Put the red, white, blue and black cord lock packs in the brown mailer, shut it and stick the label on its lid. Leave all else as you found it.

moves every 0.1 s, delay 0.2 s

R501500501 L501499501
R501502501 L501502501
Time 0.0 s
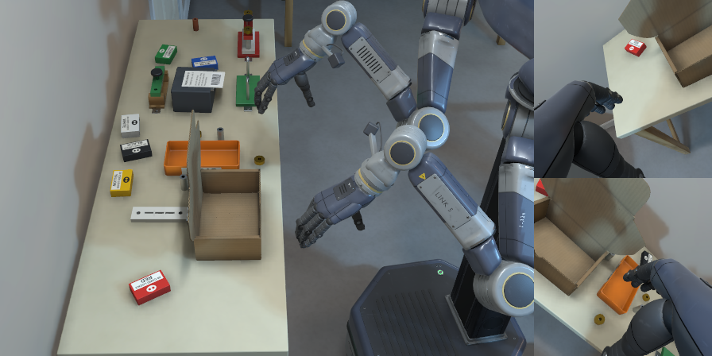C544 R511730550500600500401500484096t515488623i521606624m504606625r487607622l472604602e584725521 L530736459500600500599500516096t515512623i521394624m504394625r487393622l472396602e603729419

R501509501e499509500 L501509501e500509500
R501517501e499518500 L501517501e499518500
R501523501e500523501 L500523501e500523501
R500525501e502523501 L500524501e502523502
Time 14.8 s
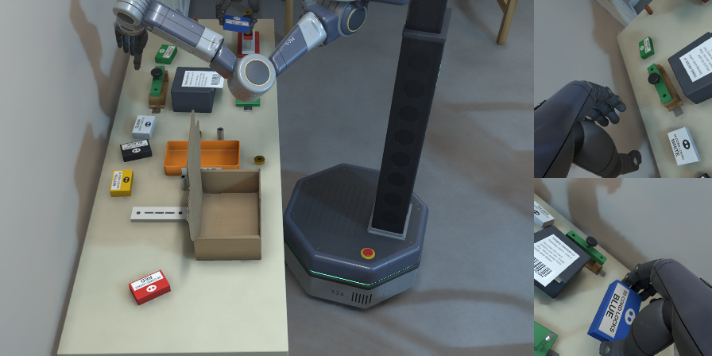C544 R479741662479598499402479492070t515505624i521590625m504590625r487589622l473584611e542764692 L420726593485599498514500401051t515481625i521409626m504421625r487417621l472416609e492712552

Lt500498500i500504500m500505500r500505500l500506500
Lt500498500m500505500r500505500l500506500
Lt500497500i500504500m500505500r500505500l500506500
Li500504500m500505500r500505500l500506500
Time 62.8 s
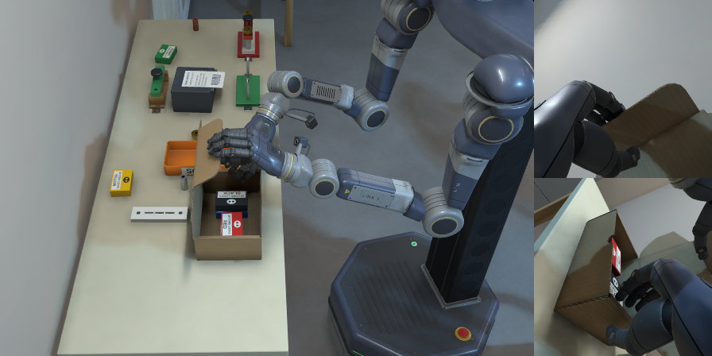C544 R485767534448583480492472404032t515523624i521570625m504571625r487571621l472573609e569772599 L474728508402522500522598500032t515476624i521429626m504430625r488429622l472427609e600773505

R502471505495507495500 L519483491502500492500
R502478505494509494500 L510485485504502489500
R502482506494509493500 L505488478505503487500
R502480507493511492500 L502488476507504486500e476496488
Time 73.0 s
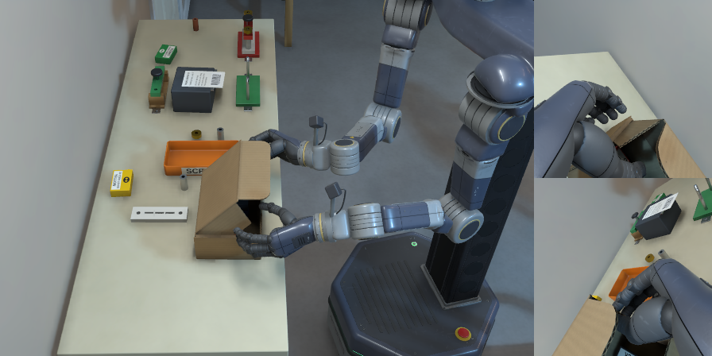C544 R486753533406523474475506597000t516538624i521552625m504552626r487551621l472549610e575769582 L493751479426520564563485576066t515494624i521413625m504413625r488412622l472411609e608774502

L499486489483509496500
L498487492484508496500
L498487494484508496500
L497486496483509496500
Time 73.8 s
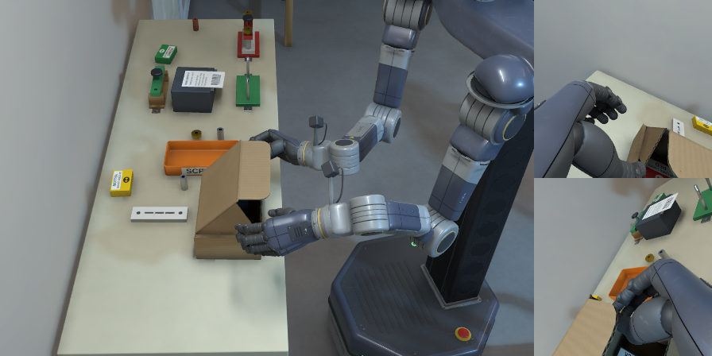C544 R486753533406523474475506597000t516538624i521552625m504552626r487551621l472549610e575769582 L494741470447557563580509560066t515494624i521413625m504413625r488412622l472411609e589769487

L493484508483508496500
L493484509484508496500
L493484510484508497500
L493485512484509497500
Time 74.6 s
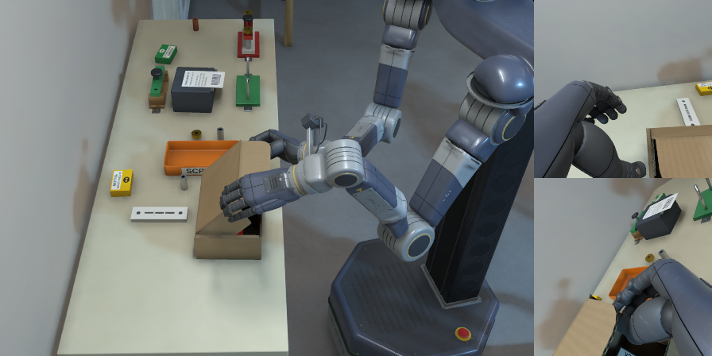C544 R486753533406523474475506597000t516538624i521553625m503552625r487551621l472549610e575769582 L489730477470589535594522527066t515494624i521413625m504413625r488412622l472411609e570754474

L498503548484508496500
L498504550484508496500
L498506549485508496500
L498511538488507492500
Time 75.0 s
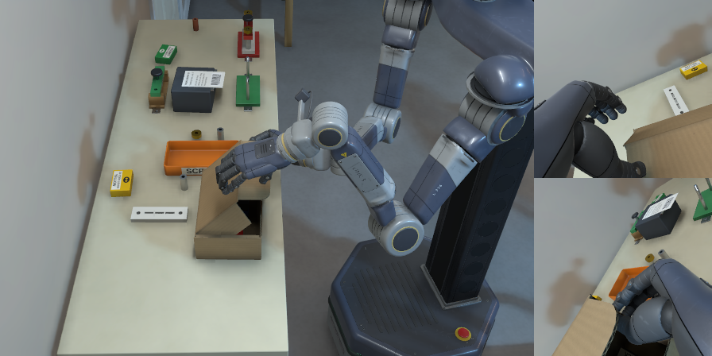C544 R486753533406523474475506597000t516538624i521553625m503552625r487551621l472549610e575769582 L487730495478596514597521510066t515494624i521413625m504413625r488412622l472411609e564751477

L497517523493504487500
L497519511497502485500
L498518504499501485500
L499515501500500488500
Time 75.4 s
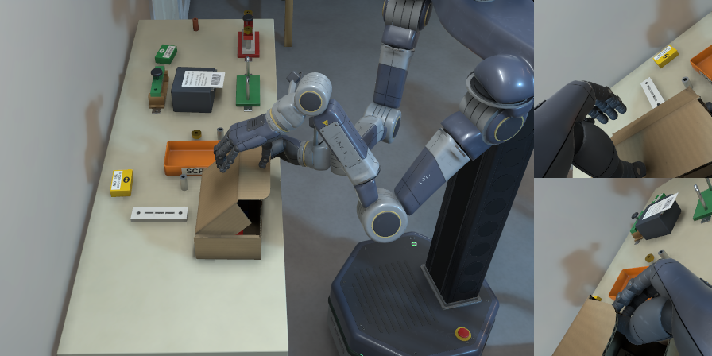C544 R486753533406523474475506597000t516538624i521553625m503552625r487551621l472549610e575769582 L487737508493600501600507499066t515494624i521413625m504413625r488412622l472411609e557746481

L500511500500500491500
hold
L501501500500500499500
L501500501
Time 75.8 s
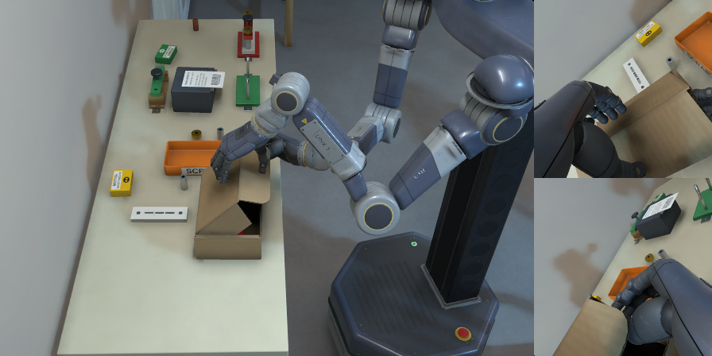C544 R486753533406523474475506597000t515538624i521553625m503552625r487551621l472549610e575769582 L487742508510599500599490498066t515494624i521413625m504413625r488412622l472411609e555744482

hold
Rt501512496m501495497r501498499
Rt500505499i500499500m500498499r500499500
Rt500499500i500501500m500501500r500501500l500501500
Rt500498500i500502500m500502500r500502500l500502500
R500500500t500497500i500504500m500503500r500503500l500504500
Rt500496500i500505500m500504500r500504500l500505500
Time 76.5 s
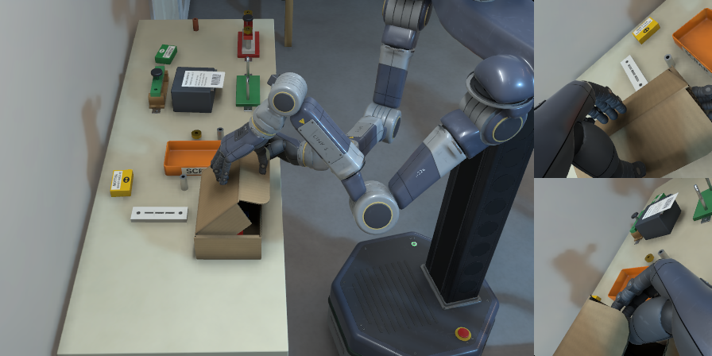C544 R486753533406523474475506597002t515537625i521553625m503553626r487552622l472550610e575769582 L487742508510599500599490498066t515494624i521413625m504413625r488412622l472411609e555744482

Rt500490500i500511500m500512500r499512500l500518500
Rt500493500m500512500r500510499l500515500
Rm501508500r500510500l500510500
Rl501504499
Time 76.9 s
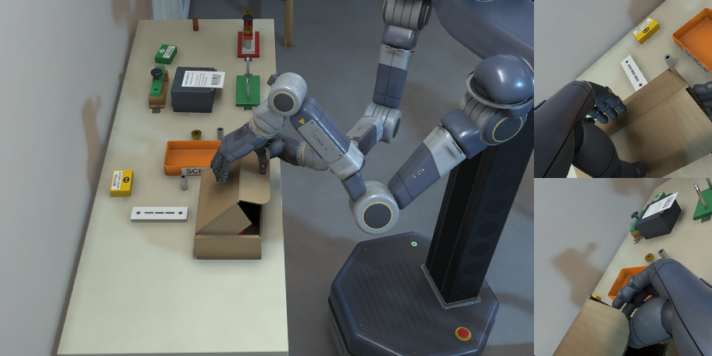C544 R486753533406524474475506597016t515530625i521561625m503561625r487560622l472561610e575769582 L487742508510599500599490498066t515494624i521413625m504413625r488412622l472411609e555744482

hold
Rl500502500
R501499501500499500500
R506498502499496500500
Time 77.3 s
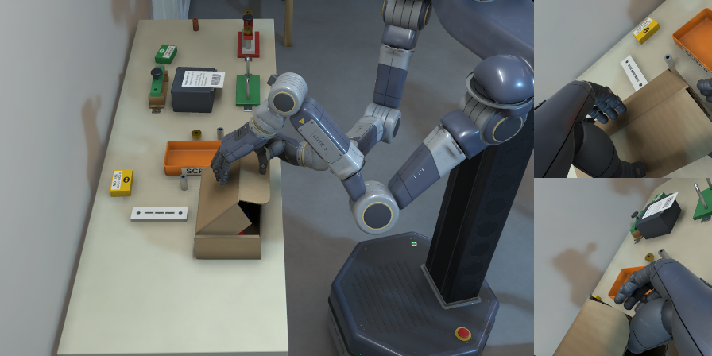C544 R486753533406523474475507596023t515527625i521565625m504567625r487567622l473568609e575769582 L487742508510599500599490498066t515494624i521413625m504413625r488412622l472411609e555744482

R512497505498492500500
R516496508496487500500 Lt500499500
R516496512496484500500
R512496516498482500500
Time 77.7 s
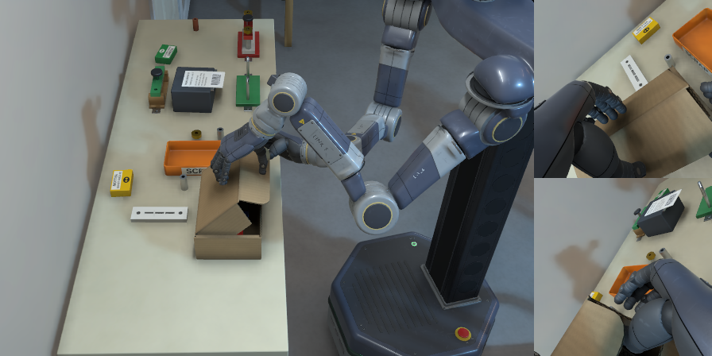C544 R489753534409523465466509594024t515527625i521565625m504567625r487567622l472569609e579772590 L487742508510599500599490498066t515494624i521413625m504413625r488412622l472411609e555744482

R509496519500482499500 Lt500499501
R504494521506485499500
R500493521512488499500
R497493520515489498500
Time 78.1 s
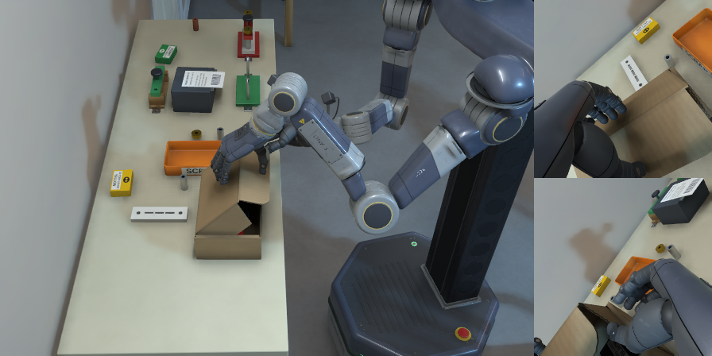C544 R494751539420523444445511583024t515527625i521566625m504567625r487567622l472569609e585774603 L487742508510599500599490498066t515494624i521413625m504413625r488412622l472411609e555744482

R496493518516490498500 Lt501500500
R496493516516490498500
R495494514516490498500 Lt501500499
R494493511516490498500
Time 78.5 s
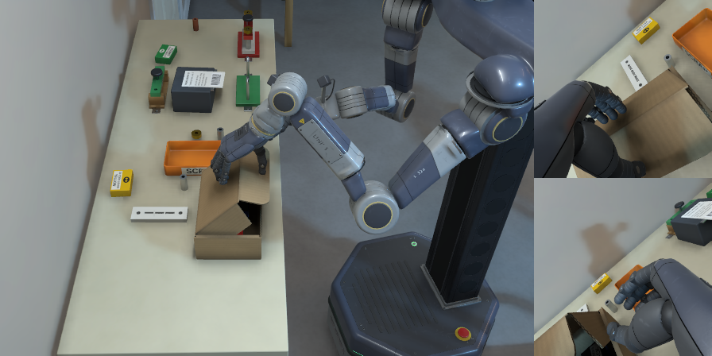C544 R493748548433539437430495571024t515527625i521566625m504567625r487567622l472569609e590774610 L487742508510599500599490498066t515493625i521413625m504413625r488412622l472411609e555744482

R493493509516491498500
R492494507517491498500
R491494505517490498500
R491493504516490498500
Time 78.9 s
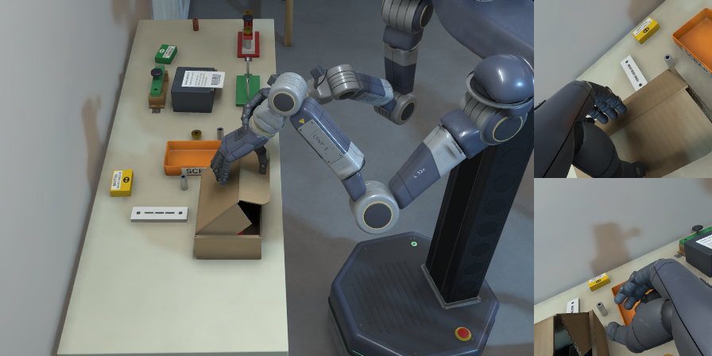C544 R491746553444556440420482558024t515527625i521566625m504567625r487567622l472569609e587774605 L487743508510599500599490498066t515494624i521413625m504413625r488412622l472411609e555744482

R491493503516490498500
R490493501516490498500
R490494500516490498500
R490494500516490498500
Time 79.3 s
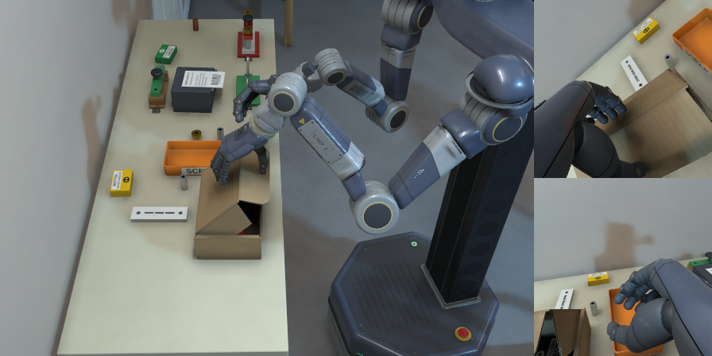C544 R487744554455572447412473539024t515527625i521566625m504567625r487567622l472569609e579773596 L487743508510599500599490498066t515494624i521413625m504413625r488412622l472411609e555744482

R490494500516490498500
R490494500516489498500e476490481
R490495499516489499500e477489483 Lt501500501
R490495497516489499500 L501500500
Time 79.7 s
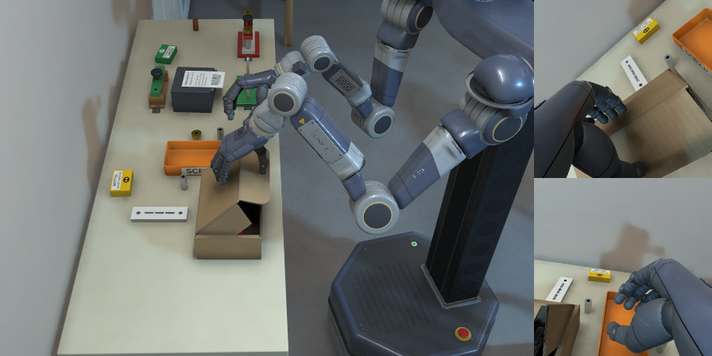C544 R483743555463583458407469521024t515527625i521566625m504567625r487567622l472569609e570771590 L487743508510599500599490498066t515494624i521413625m504413625r488412622l472411609e555744482

R489496498515489499500 Lt501499501
R489497496514488500500
R489499495514487500500
R488500493513486501500
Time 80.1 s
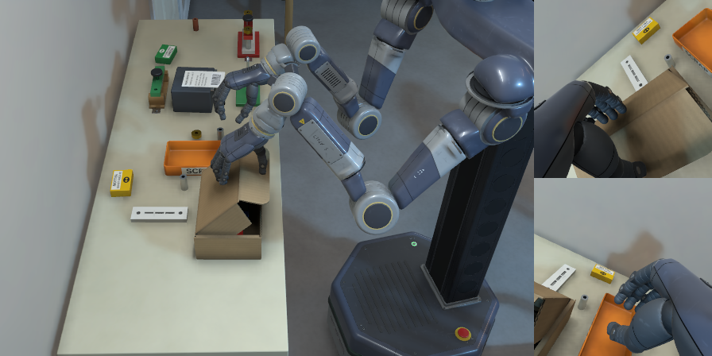C544 R477741554472593475405469494024t515527625i521566625m504567625r487567622l472569609e558765583 L487743508510599500599490498066t515494625i521413625m504413625r488412622l472411609e555744482

R488501492511486501500 Lt500500499
R488503490510485502500
R488505488508483503500
R488507486506483503500
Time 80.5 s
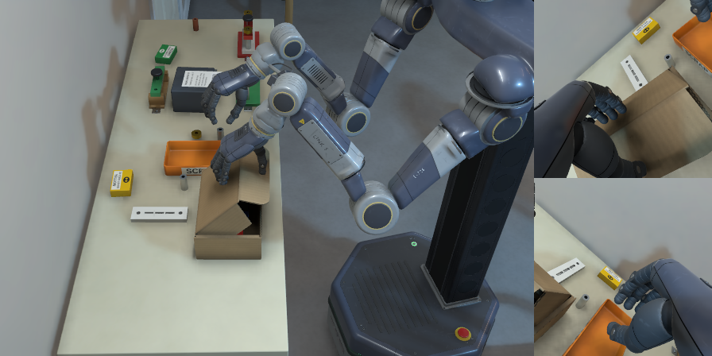C544 R472742551475596488409472469024t515527625i521566625m504567625r487567622l472569609e551761582 L487743508510599500599490498066t515494625i521413625m504413625r488412622l472411609e555744482

R488509484504482503500
R488510483503482503500 Lt500499500
R488511482502482504500
R488511482501482504500
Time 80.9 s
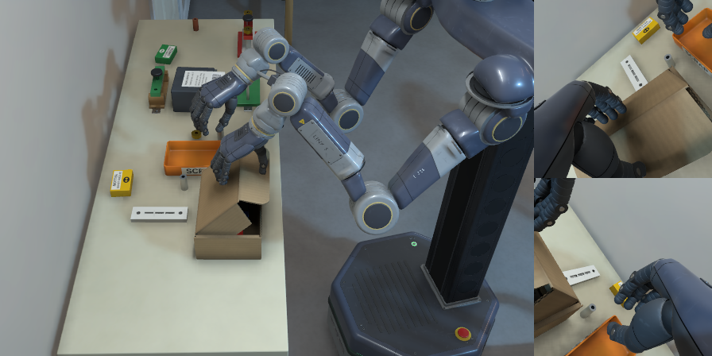C544 R466745545474596490422473443024t515527625i521566625m504567625r487567622l472569609e547759583 L487743508510599500599490498066t515494624i521413625m504413625r488412622l472411609e555744482

R488511483501482504500
R487511483502482503500
R487511482502481503500
R488510482502481504500 Lt500499501
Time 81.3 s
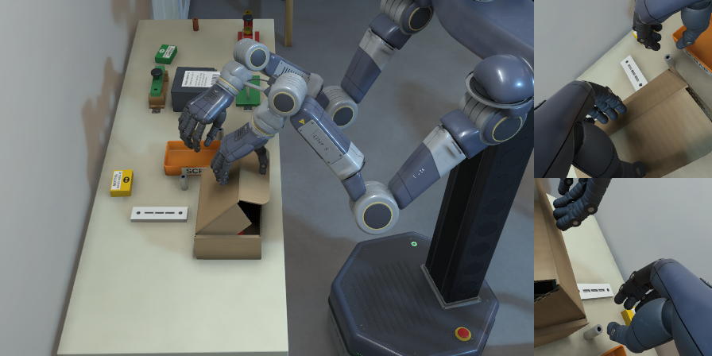C544 R460751536472595485443471423024t515527625i521566625m504567625r487567622l472569609e543757584 L487743508510599500599490498066t515494624i521413625m504413625r488412622l472411609e555744482

R488511482502482504500
R489512482502482504500
R490513481502482504500
R494516478501482503500
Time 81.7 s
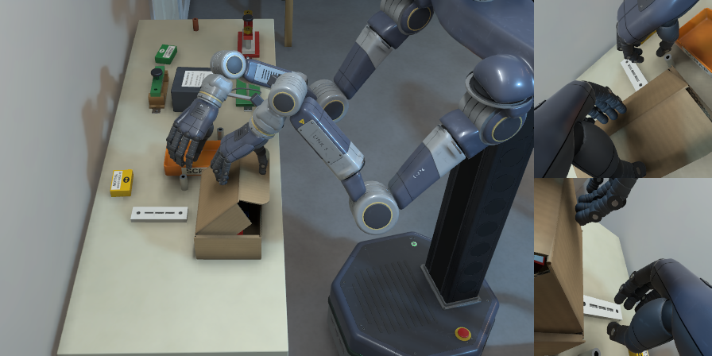C544 R454756528473594481468472409024t515527625i521566625m504567625r487567622l472569609e536751584 L487743508510599500599490498066t515494625i521413625m504413625r488412622l472411609e555744482

R499520475502482503500
R504523473502484503500
R508522475501486503500
R509516484500492502500 Lt500499499
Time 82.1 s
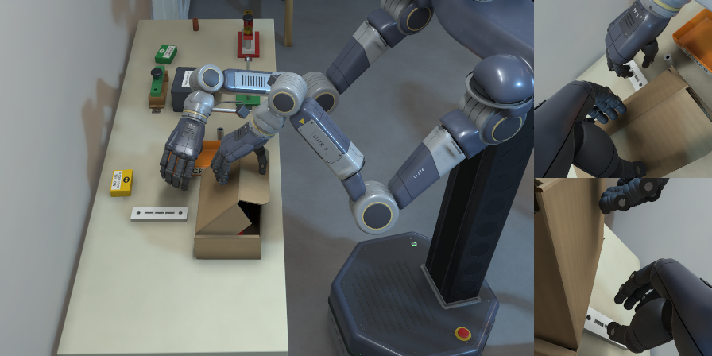C544 R452763519474594477492474404024t515527625i521566625m504567625r487567622l472569609e532745582 L487743508510599500599490498066t515494625i521413625m504413625r488412622l472411609e555744482

R509508494500497501500
hold
R503500501
hold
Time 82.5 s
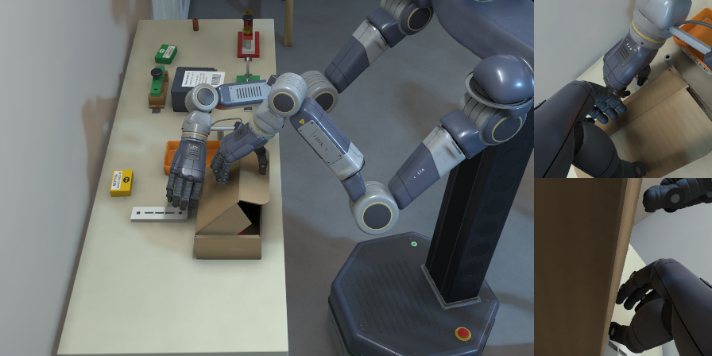C544 R455770511475593474506475403024t515527625i521566625m504567625r487567622l472569609e532744580 L487743508510599500599490498066t515494624i521413625m504413625r488412622l472411609e555744482

hold
L500503500500500506500t499499500
L500507500500499512500
L499509500500499514500
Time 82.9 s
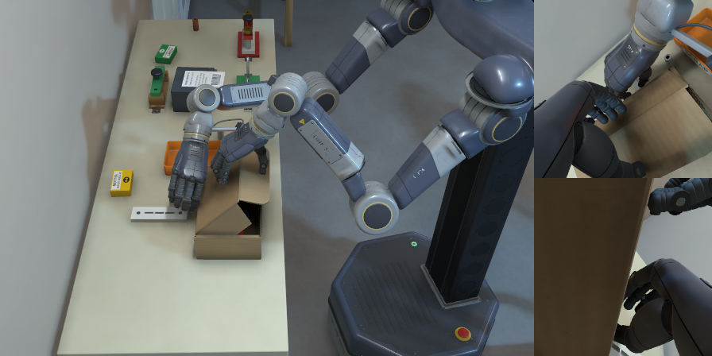C544 R455770512475593474506475403024t515527625i521566625m504567625r487567622l472569609e532744580 L487743508509600500600491498066t515494624i521413625m504413625r488412622l472411609e556745482

L498511501500500512500t500499501
L496512500500500508500
L495512500500500505500t500498501
L495512501
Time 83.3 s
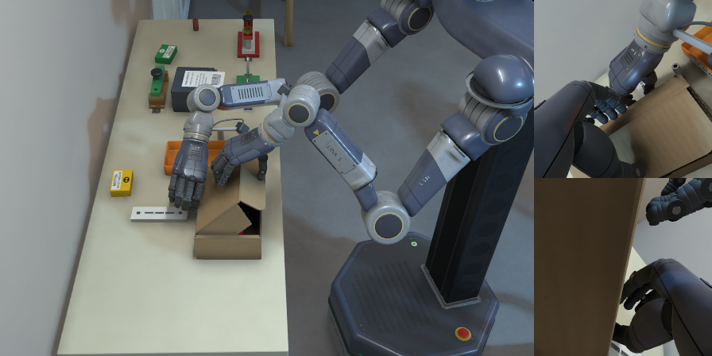C544 R455770512475593474506475403024t515527625i521566625m504567625r487567622l472569609e532744580 L485747508492600500600508499068t515495624i521413625m504413625r488412622l472411609e564753482

Ri500501501 L495512501t500496500
L498513500500500503500t500495500
Ri500501500 L502513500500500507500t500494500
L506513500500500511500t500494500
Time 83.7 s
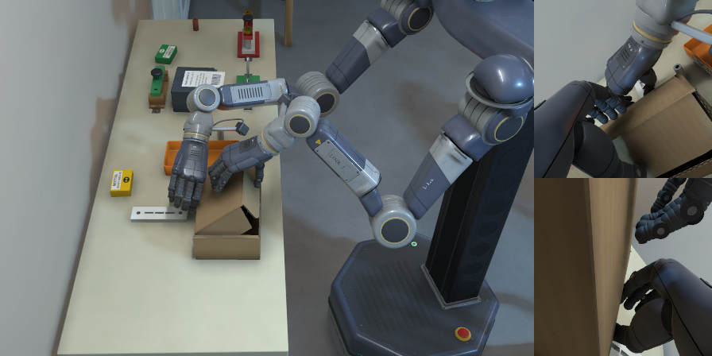C544 R455770512475593474506475403024t515527625i521566626m504567625r487567622l472569609e532744580 L483752508488599500599512499069t515497624i521413625m504413625r488412622l472411609e568756483

L507513501500500513500t500493500
L508513501500500514500
L507512501500500514500i500501500
L505508501500500509500
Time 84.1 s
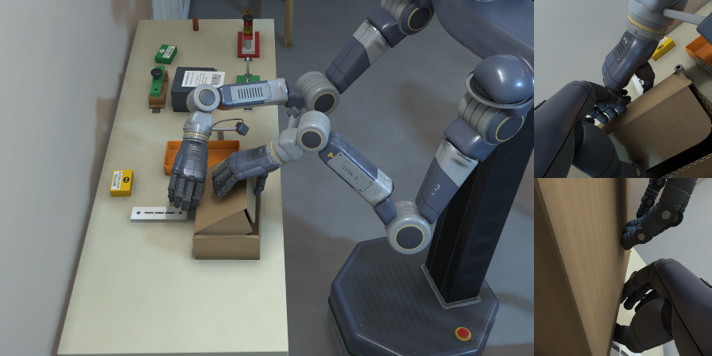C544 R455770512475593474506475403024t515527625i521566625m504567625r487567622l472569609e532744580 L484756508475597500597525499067t514495624i521412625m504412625r488412622l472411609e577763484

Lt501496501m501501500
hold
hold
Rt500496500i500505501m500504500r500503500l500504500 L502501500500500496500i501502500
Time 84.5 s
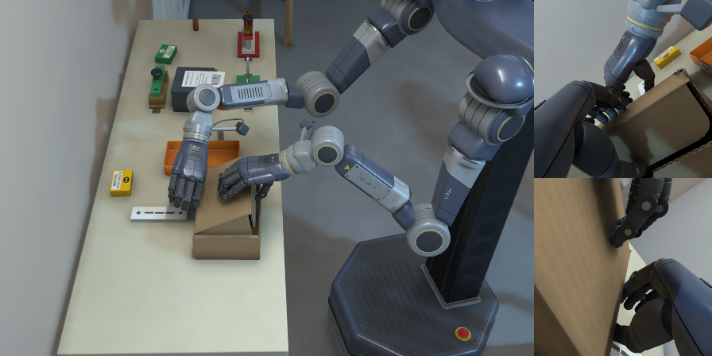C544 R455770512475593474505475403024t515527625i521566625m504567625r487567622l472569609e532744580 L486759508463593500593537499066t514493624i521412625m504412625r488412622l472411609e588768488

R501498501t500495500i500507501m500505500r500505500l500505500 L503500500500500491500t502497500m500502500
Ri500507500 L503501501500500488500t501499500m500501500r500503500l500502500e479489489
L504502501500500488500t500495499i499505500m499503500r500505500l500504500
R501499500 L504504500500500486500t499493500i499506501m500504500l500504500
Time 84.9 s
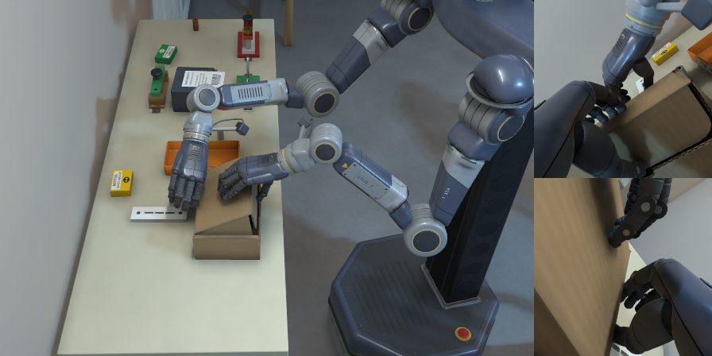C544 R455770512475593474506475403032t515524625i521571626m504570625r487571622l472573609e532744580 L486759508470596500596530499069t515494625i522410625m505410625r488412622l472411609e582766485

R501498501i500499500 L503507501500500484500t500495500r500500499l500500499
R499491504i500498500 L502507500500500483500r500501499l499498498
R498483511 L502507500500500483500t500495500i500506500m500506500r500501500l499499498
R499478523497503500500 L501507501500500483500t500497500i500505500m500505500r500501500
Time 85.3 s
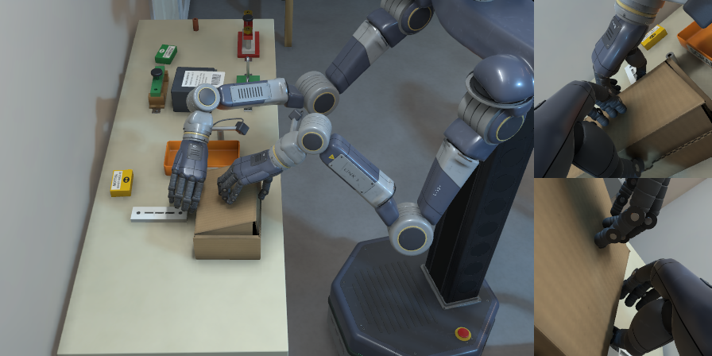C544 R455769512475593474506475403035t515522625i521573625m504572626r487572622l472574609e531744580 L488760508490600500599510499063t515489625i521413626m504410625r488415622l474418611e573760483

R501479535494507500500i500499500 L500507501500500484500t500499500i500504500
R503485545492510499500 L501504501500500490500t500507500i500498500m500498501r500496500l500494500
R506491551491512499500 Ll500495500
R507493553490513499500 Li500497500m500498500
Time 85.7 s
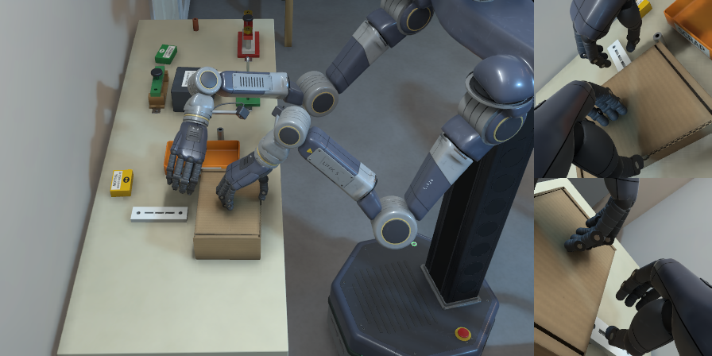C544 R454762521473592471501471404034t515522625i521572625m504572626r487572622l472574609e533747583 L488762508511599501599489499057t515486625i521415626m504415625r488416621l473418609e566755482

R506494552489514499500 Ll500498500
R506494552489514499500e521518511 Ll500499500
R506494553489513498500 Li501498500l500498500
R506494552490513498500
